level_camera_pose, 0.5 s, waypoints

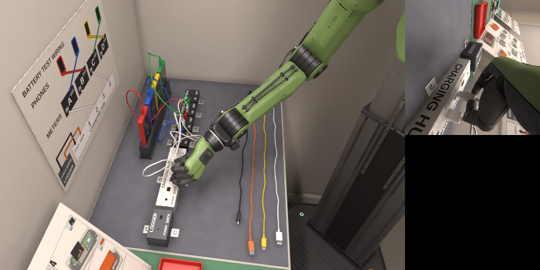R -87 759 569, -85 51 12, -13 2 -99, 5, tips 18 32 107, 18 58 109, 6 45 62, -10 43 55. Base. Camera 824, 0 73 69, 100 0 0
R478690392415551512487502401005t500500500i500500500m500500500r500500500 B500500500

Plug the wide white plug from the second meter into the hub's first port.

R477690393415551512487502401000t500510495i503488493m500500499r500499501
